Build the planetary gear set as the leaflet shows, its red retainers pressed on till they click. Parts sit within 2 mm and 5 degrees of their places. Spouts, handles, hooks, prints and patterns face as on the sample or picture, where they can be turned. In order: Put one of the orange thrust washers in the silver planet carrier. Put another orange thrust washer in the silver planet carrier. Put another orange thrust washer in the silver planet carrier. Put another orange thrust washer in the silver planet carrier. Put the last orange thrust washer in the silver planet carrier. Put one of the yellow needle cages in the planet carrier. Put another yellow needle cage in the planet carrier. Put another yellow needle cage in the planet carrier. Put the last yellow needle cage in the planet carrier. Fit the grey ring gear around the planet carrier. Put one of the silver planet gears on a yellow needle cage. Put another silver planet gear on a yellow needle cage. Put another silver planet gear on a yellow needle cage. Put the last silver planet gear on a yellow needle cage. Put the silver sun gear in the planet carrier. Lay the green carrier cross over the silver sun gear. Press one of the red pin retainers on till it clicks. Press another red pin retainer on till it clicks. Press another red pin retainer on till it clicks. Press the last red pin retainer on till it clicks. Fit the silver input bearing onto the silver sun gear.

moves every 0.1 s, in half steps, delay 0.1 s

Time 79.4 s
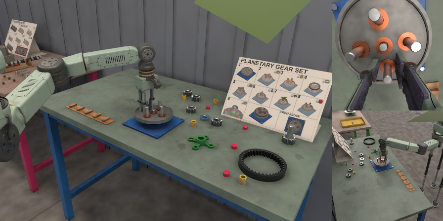C526 R480632530500600500427500432032e396583498

R500502500500500500508
hold
hold
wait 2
R500484500
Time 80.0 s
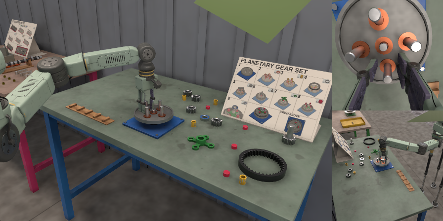C526 R480632530500600500427500432040e396583498

R499462498500500500493
R497436497
R495426491
R478446469
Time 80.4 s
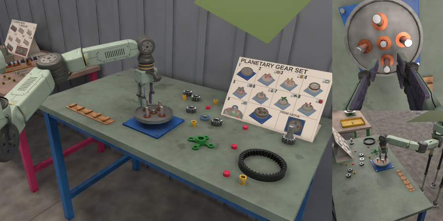C526 R479623529500600500427500432034e396579497

R462472448
R458494449
R470502460
R483504478
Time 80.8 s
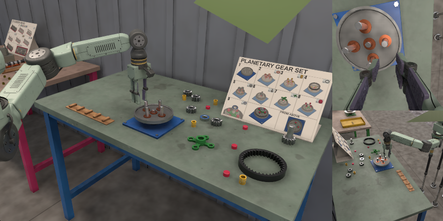C526 R472617520500600501427501432033e388574496

hold
hold
hold
B502499499
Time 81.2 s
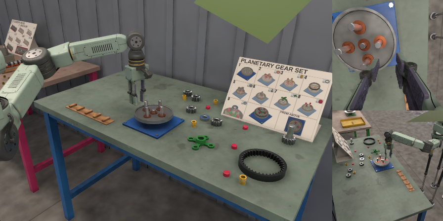C526 R471618518500600500427500432033e385574496

B508495498
R502502499 B518489495
R503504500 B527484492
B536479489
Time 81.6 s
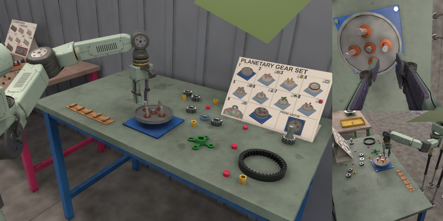C526 R477618519500600500426500433033e389574498

B544474487
B549470486
B553467484
B556466484
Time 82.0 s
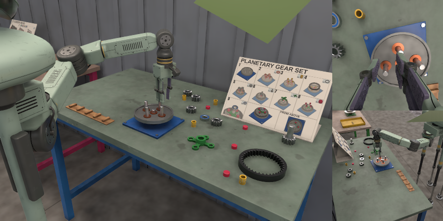C526 R503618526500600500423500436033e412574507

B559464483
B559464483
B557465483
B553467484
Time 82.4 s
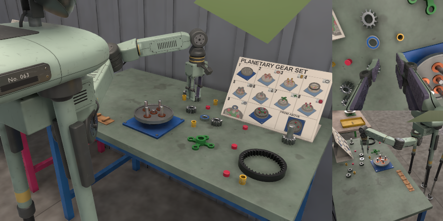C526 R536618533500600500420500440033e444574519

B548470485
B544473487
B537478489
B528483491
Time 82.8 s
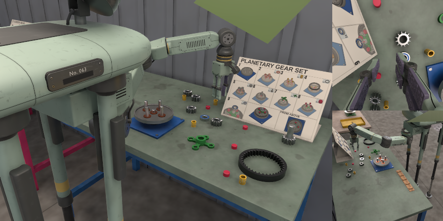C526 R564618537500600500418500443033e473574527

B519489494
B510494497
hold
hold
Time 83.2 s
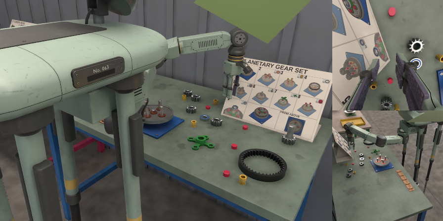C526 R573618538500600500417500444033e485574530

hold
hold
hold
hold
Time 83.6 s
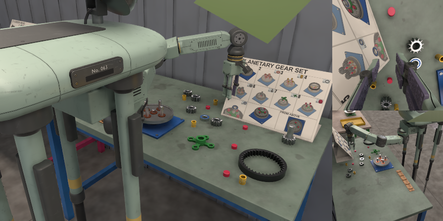C526 R573618538500600500417500444033e485574530

R497500497
R484500492500498500500
R466502485500496500500
R444508474500494500500
R426516464500492500500
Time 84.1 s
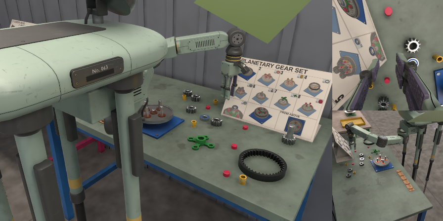C526 R570618536500600500418500443033e481574531

R414520460500492500500
R409520456499492502500
R409522456499490502500
R409524456499490502500
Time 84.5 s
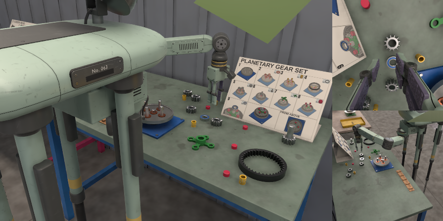C526 R553622528500600501421501438033e463574532

R414528460499490502500
R426532464499492502500
R448538475497494500500
R472536487
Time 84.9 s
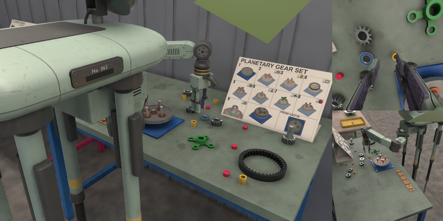C526 R535628519500600501426501433033e445576530

R490524497
R498512499
hold
R500500500
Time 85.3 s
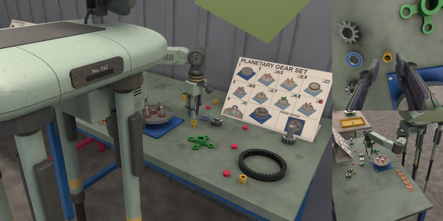C526 R531633518500600500426500432033e441579529

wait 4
R500502500
R500504500
R500504500
hold
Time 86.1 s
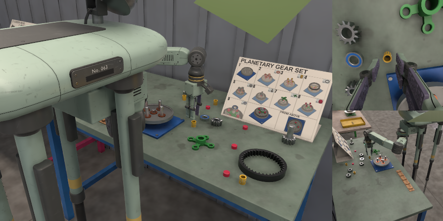C526 R531634518500600500426500432033e441579529

hold
R500512500
R502524501
R500534503
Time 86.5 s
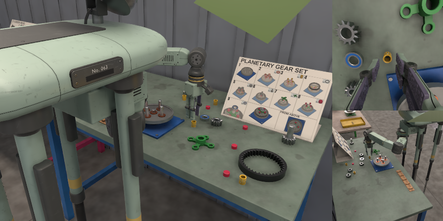C526 R531635518500600500426500432033e441579530

R499536502502500501500
R500532500
R501524498
R500512500
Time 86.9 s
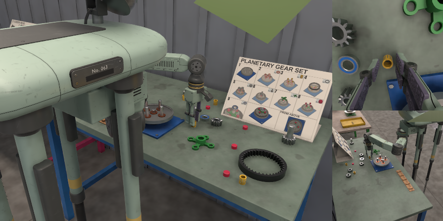C526 R531642518500600500426500432033e442582530

hold
hold
R500500500500498500478
hold
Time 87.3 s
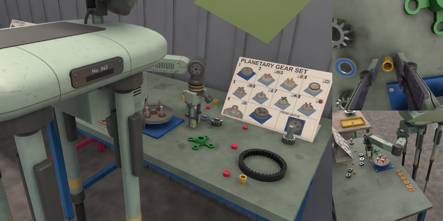C526 R531643518500600501427500432033e442583531

hold
hold
hold
hold
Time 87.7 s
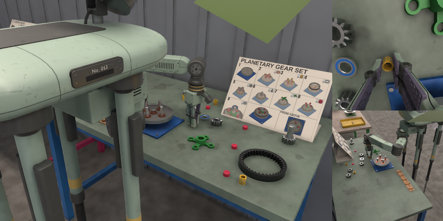C526 R531643518500600500427500432020e442583531

hold
hold
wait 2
R497480500
R492456504
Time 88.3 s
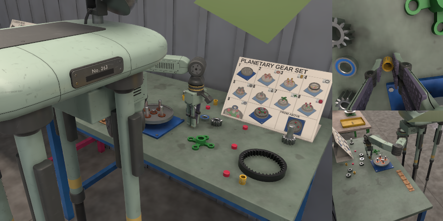C526 R531643518500600500427500432020e442583531

R473436511
R452430520
R433430528
R419434532
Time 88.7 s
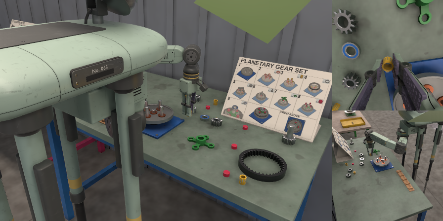C526 R524630521500600501427501432020e436578527

R412440534499502502500
R411446535
R413454537e431472443
R415464536e436472442
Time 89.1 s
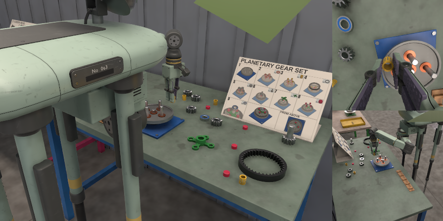C526 R506617528500600500426500432020e420577519

R437488526e454496462
R464514515e474514484
R484522507
R495514503
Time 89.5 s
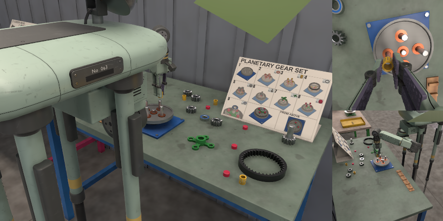C526 R494616533500600500426500432020e410575510

R500506500
hold
R500502500
hold
hold
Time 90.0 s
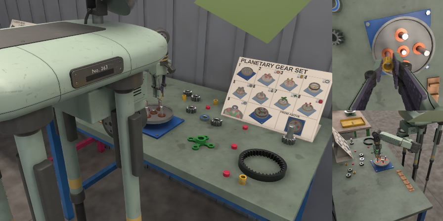C526 R494617533500600500426500432020e409576510

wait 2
R500504500
R500508500
R500510500
R500510500
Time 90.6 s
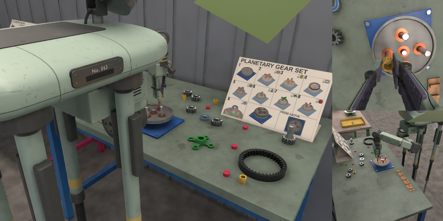C526 R494618533500600500426500432020e409577510

R500512500
R500512500
R500512500
R500510500
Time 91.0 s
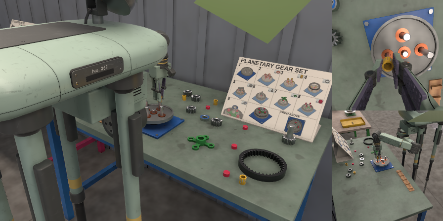C526 R494621533500600500426500432020e409578510

R500510500
R500510500
R500510500
R500512500
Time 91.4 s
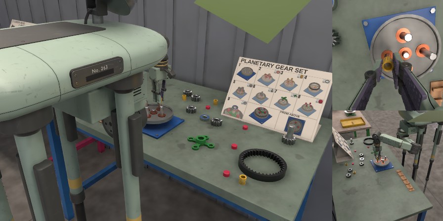C526 R494623533500600500426500432020e408579510

R500512500
R500510500
R500510500
R500510500
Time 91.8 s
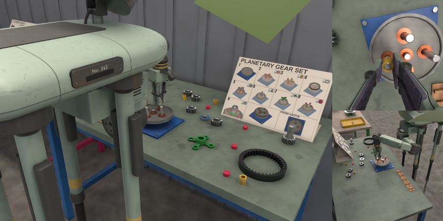C526 R494625533500600500426500432020e408580511

R500512500
R500512500
R500510500
R500510500
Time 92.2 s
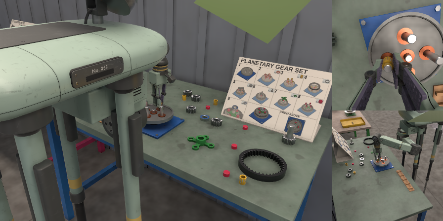C526 R494628533500600500426500432020e408581511

R500510500
R500508500
R500504500
hold
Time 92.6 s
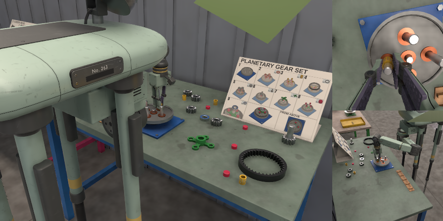C526 R494630533500600500426500432020e408582511

hold
R500502500500500500510
R500500500500500500504
R500500500
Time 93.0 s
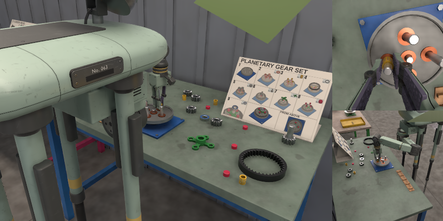C526 R494630533500600500426500432023e407582511

hold
hold
hold
R500482500
R502462501500500500509
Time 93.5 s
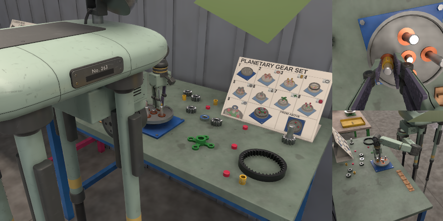C526 R494629533500600500426500432024e408582511

R506442508
R512434520
R526452547500502500500
R540480574500504500500
